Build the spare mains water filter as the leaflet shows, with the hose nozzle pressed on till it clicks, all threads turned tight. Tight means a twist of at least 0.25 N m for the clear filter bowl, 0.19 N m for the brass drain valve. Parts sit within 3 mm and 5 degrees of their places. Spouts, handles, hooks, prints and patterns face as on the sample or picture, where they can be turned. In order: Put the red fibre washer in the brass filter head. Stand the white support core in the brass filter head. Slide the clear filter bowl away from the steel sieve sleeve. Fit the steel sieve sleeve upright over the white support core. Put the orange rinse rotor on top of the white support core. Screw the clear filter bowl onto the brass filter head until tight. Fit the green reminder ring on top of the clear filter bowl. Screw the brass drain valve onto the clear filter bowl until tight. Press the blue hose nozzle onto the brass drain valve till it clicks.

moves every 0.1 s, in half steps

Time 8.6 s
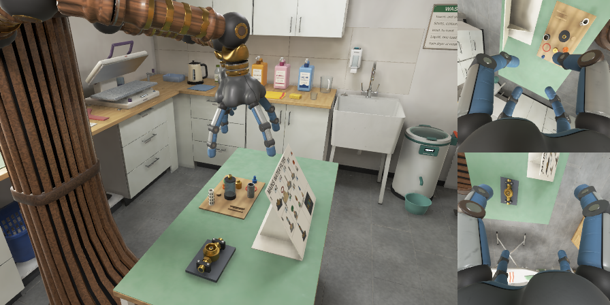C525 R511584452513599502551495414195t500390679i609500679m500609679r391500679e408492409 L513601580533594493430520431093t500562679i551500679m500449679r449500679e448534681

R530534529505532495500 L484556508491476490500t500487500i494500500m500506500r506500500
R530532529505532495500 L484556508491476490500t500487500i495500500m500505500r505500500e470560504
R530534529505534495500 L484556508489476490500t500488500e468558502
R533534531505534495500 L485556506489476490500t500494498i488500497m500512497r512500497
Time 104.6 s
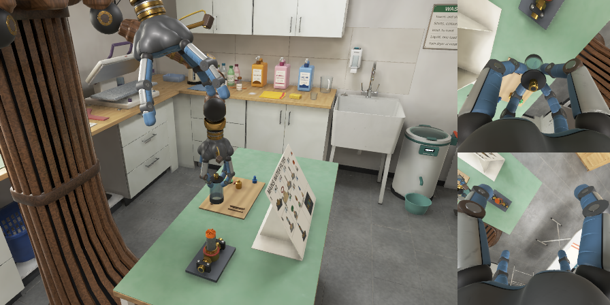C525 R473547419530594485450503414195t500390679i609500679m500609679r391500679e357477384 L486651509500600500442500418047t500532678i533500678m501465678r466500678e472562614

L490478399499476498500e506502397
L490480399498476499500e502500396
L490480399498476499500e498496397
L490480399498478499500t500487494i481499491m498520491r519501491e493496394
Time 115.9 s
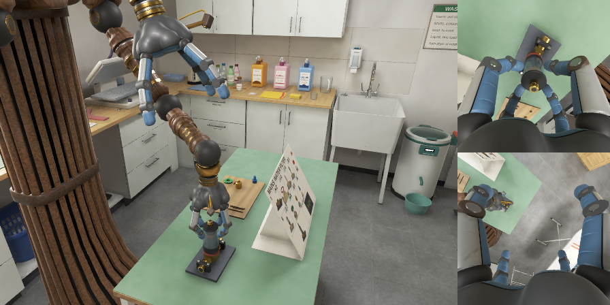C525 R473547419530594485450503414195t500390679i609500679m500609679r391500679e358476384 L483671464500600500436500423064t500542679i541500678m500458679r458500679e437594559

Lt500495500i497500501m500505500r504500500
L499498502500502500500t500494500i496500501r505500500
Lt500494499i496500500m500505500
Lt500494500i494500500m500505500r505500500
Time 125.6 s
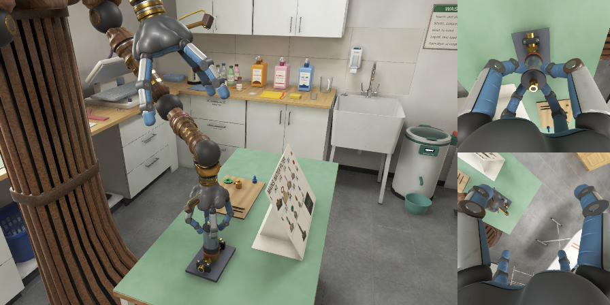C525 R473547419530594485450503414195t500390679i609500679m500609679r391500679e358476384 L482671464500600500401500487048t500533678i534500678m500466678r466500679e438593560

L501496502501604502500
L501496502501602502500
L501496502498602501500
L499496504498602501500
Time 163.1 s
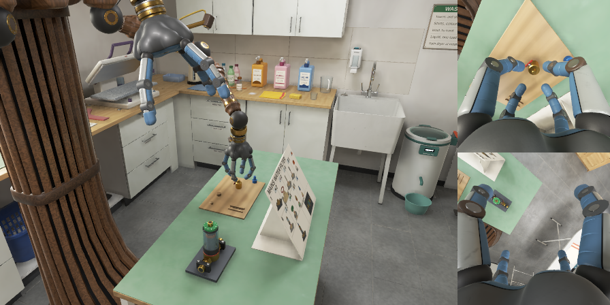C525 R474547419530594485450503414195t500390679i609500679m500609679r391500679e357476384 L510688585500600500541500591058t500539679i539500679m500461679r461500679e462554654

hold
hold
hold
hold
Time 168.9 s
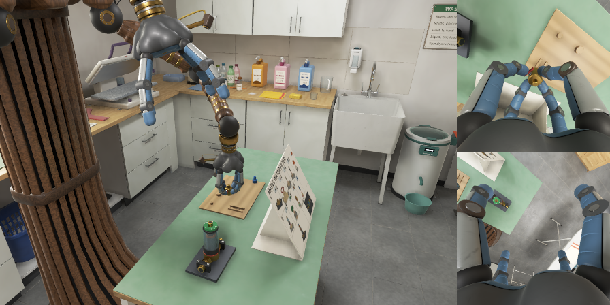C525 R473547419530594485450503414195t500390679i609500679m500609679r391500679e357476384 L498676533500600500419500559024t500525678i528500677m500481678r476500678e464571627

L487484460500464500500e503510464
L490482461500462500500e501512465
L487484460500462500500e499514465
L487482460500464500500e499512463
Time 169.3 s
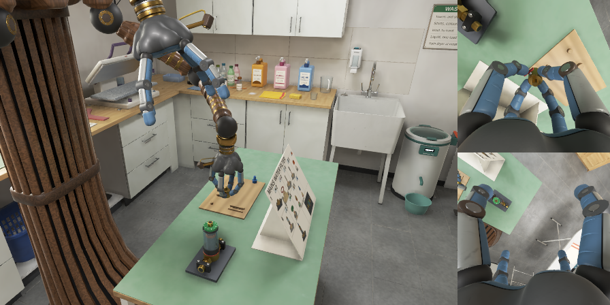C525 R473547419530594485450503414195t500390679i609500679m500609679r391500679e357476384 L496672523500600501406500534024t500525678i528500677m500481678r476500678e464573620

L487482460498464499500e499512463
L490482461499464498500
L487484460500464500500
L487484460500464500500
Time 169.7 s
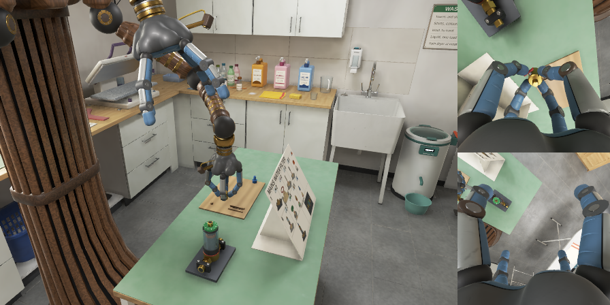C525 R473547419530594485450503414195t500390679i609500679m500609679r391500679e357476384 L494669515500600501400500510024t500525678i528500677m500481678r476500678e464576613

L489482459498464499500
L489482459498464499500e500506461
L487482460500462500500e501504456
L487482460500462500500e500504454
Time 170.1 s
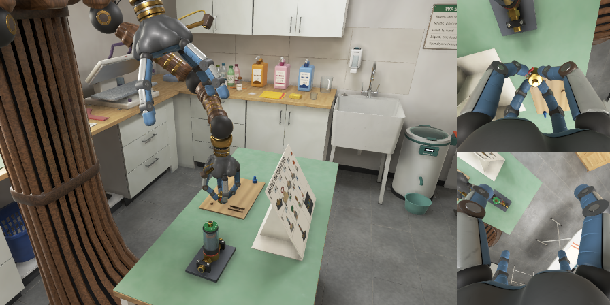C525 R473547419530594485450503414195t500390679i609500679m500609679r391500679e357476384 L492665505500600500403500478024t500525678i528500677m500481678r476500678e463578605

L489482459499464498500
L489480457499464498500
L486482456500464500500
L486482454498464501500
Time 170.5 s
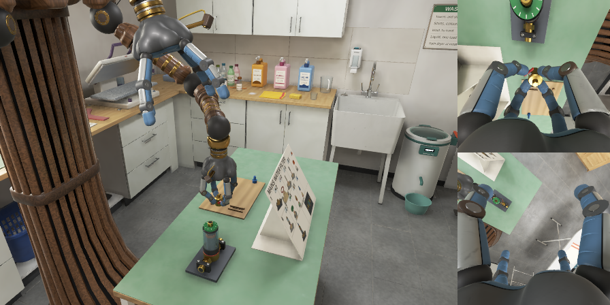C525 R473547419530594485450503414195t500390679i609500679m500609679r391500679e357476384 L490662496500600501411500455024t500525678i528500677m500481678r476500678e462580596

L486480454498464499500e499496451
L487478452499464498500
L487478450500464500500t500483491m500522487
L484478446500462500500
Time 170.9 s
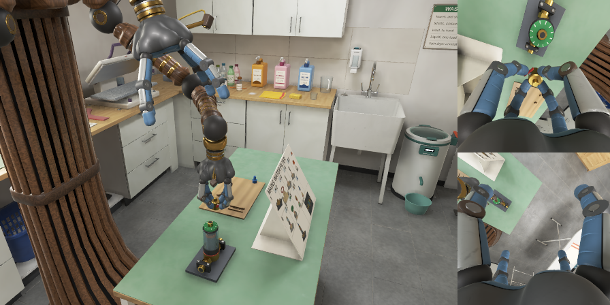C525 R473547419530594485450503414195t500390679i609500679m500609679r391500679e357476384 L487658483500600501430500429024t500524678i528500677m500480678r476500678e461579585

L485476444499462498500
L484474438498464499500e497484435
L480472433498464499500e496480429
L484484440499470498500e490484432
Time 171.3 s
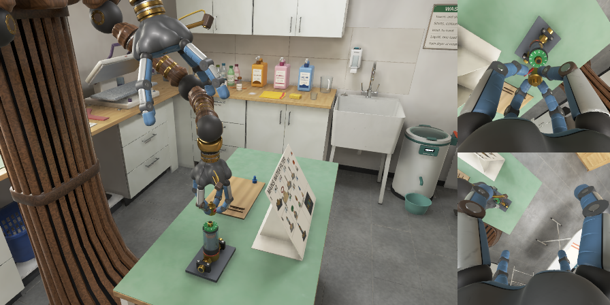C525 R473547419530594485450503414195t500390679i609500679m500609679r391500679e357476384 L483653468500600500452500412024t500524678i528500677m500480678r476500678e460577572

L487510460500478500500e486494448
L493520481498488501500
L497510497498496499500
L499500504
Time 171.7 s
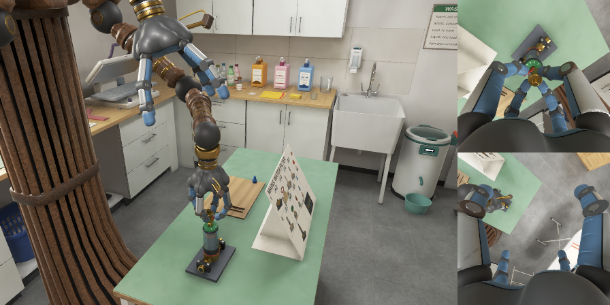C525 R473547419530594485450503414195t500390679i609500679m500609679r391500679e358476384 L482656464500600500459500409024t500524678i528500677m500480678r476500678e457577565

hold
hold
hold
hold
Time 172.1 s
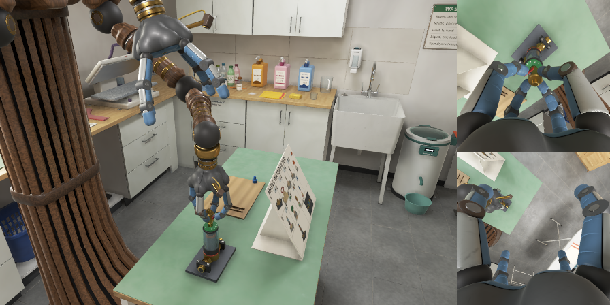C525 R473547419530594485450503414195t500390679i609500679m500609679r391500679e357476384 L482656464500600500459500409024t500524678i528500677m500480678r476500678e457577566

L497496505
hold
hold
hold
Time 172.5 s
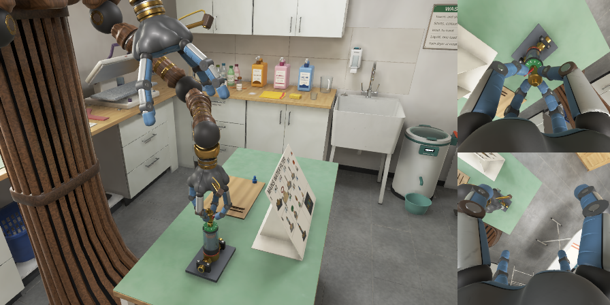C525 R473547419530594485450503414195t500390679i609500679m500609679r391500679e357476384 L482656464500600500459500409024t500524678i528500677m500480678r476500678e457577566

Li476499487r526500485
L499498502
L501502502
L503506503
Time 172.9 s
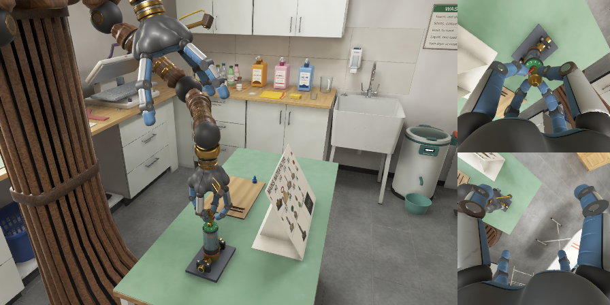C525 R473547419530594485450503414195t500390679i609500679m500609679r391500679e357476384 L483656464500600500459500409024t500524678i528500677m500480678r476500678e457577566

L503506503
L501506504
L499508504
L497508505
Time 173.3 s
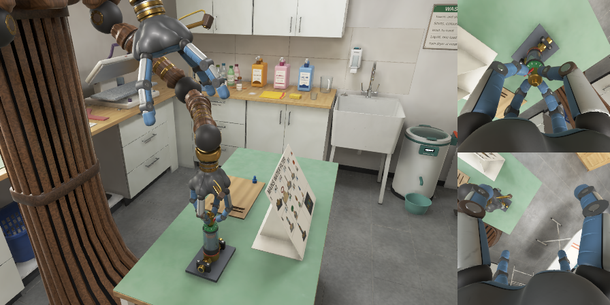C525 R473547419530594485450503414195t500390679i609500679m500609679r391500679e357476384 L483658464500600500459500409024t500524678i528500677m500480678r476500678e457577566

L497508503
L499506502
L499502502
hold
hold
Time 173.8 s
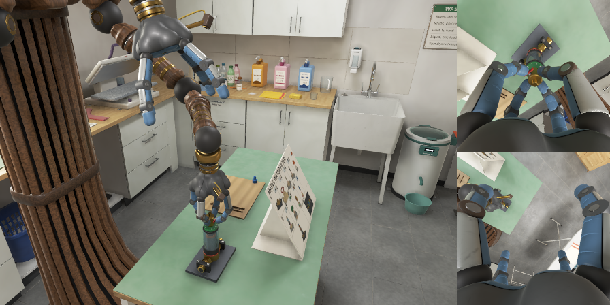C525 R473547419530594485450503414195t500390679i609500679m500609679r391500679e357476384 L483660464500600500459500409024t500524678i528499677m500480678r476500678e456578565

L499500502500528500500
L498500501500558500500e511480489
L498500501500578500500
L498500501500590500500e516474490
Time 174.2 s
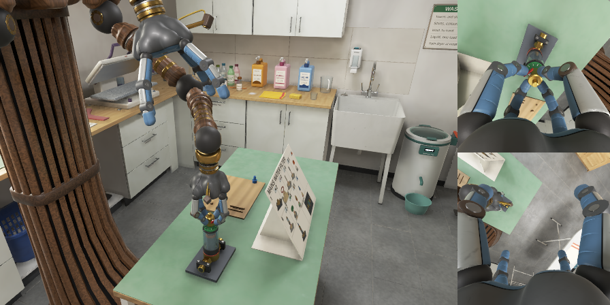C525 R473547419530594485450503414195t500390679i609500679m500609679r391500679e358476384 L483660464500600500423500436024t500524678i528499677m500480678r476500678e458575565

L498500501500596500500
L496500501501598502500e513474488
L496500501501598502500
L497500503500598500500e512476491
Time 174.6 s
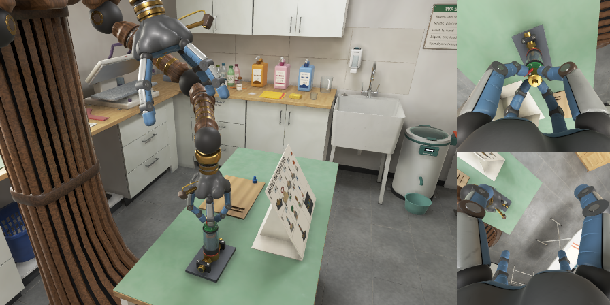C525 R473547419530594485450503414195t500390679i609500679m500609679r391500679e357476384 L483660464500600501400500496024t500524678i528499677m500480678r476500678e462570564

L497500503498598501500
L495500503500598500500e510476489
L495500503500598500500
L495500503501598502500
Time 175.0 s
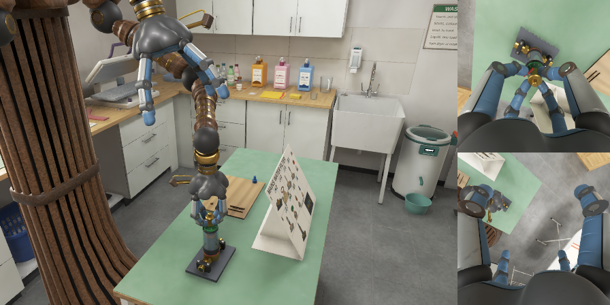C525 R473547419530594485450503414195t500390679i609500679m500609679r391500679e357476384 L482660464501600500430500572024t500524678i528499677m500480678r476500678e465565564

L497500503501598502500e507480488
L497500505500598500500i476501487r526499485
L497500505500598500500e508480490
L497500505500596500500
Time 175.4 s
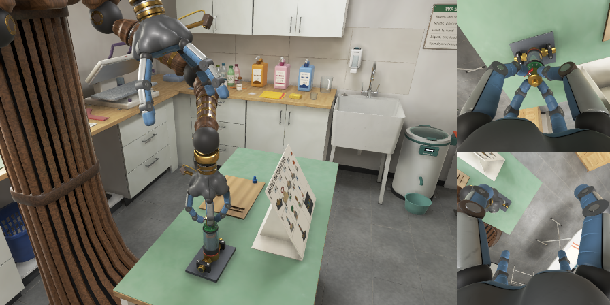C525 R473547419530594485450503414195t500390679i609500679m500609679r391500679e357476384 L482660464500600500497500600024t500524678i528499677m500480678r476499678e467561564

L497500505500598500500e505482488
L498500507500598500500
L498500507500598500500
L500500506500598500500e503484489
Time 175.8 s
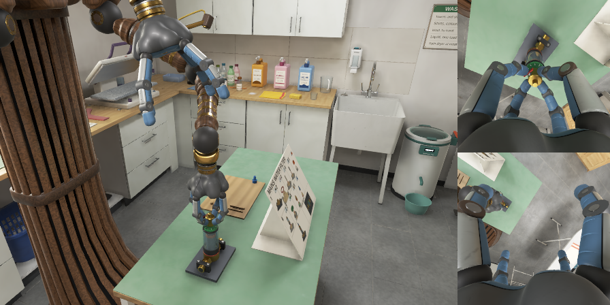C525 R473547419530594485450503414195t500390679i609500679m500609679r391500679e357476384 L482660464500600500559500581024t500524678i528499677m500480678r476499678e469558564

L499500504500596500500e508470481
L500500506500596500500
L501498504500594500500e502482485
L501498504500592500500
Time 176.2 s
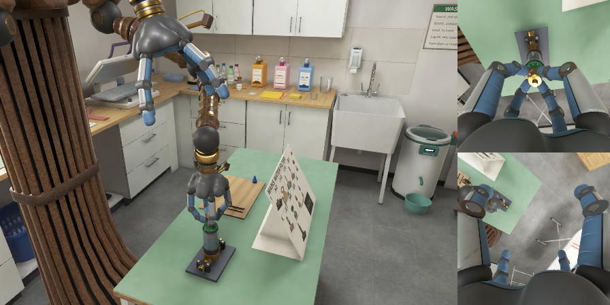C525 R473547419530594485450503414195t500390679i609500679m500609679r391500679e357476384 L482660465500600500599500513024t500524678i528499677m500480678r476499678e471552563

L501500504500594500500
L501498504500594500500e498490486
L501498504499592498500
L501500504499592498500e499492488
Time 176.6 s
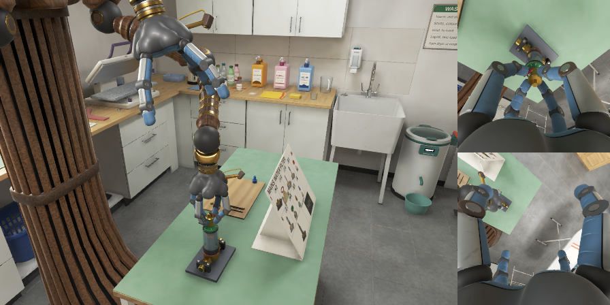C525 R473547419530594485450503414195t500390679i609500679m500609679r391500679e357476384 L482660465500600500584500445024t500524678i528499677m500480678r476499678e471549562

L501498504500594500500
L501498502500590500500e499482480
L501498502500578500500
L501498502500560500500
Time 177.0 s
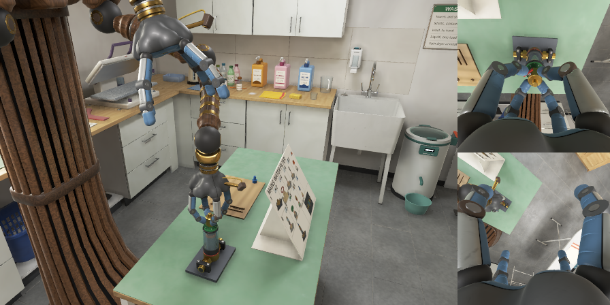C525 R473547419530594485450503414195t500390679i609500679m500609679r391500679e357476384 L482660465499600500535500407024t500524678i528499677m500480678r476499678e472546560

L501498502500530500500e497498488
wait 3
L499500502t500490495i485501493m501514493r517499492
Lt500498499i497500499m500503499r503500499
Lt500501500i501500500m500499500r499500500
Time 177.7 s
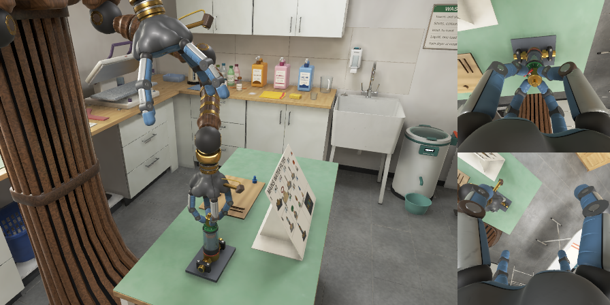C525 R473547419530594485450503414195t500390679i609500679m500609679r391500679e357476384 L483660465499600500528500404025t500524678i528499677m500479679r476499679e472545559

L499500502t500502500i501500500m500499500r499500500
L499500502500498500500i502500499m500499499r499500499
L499500502500492500500t500502499i502500499m500498499r498500499
L499500502499470498500t500508500i508501500m500489499r491501499
L499498502499446498500t500510501i511501501m500483500r487501500
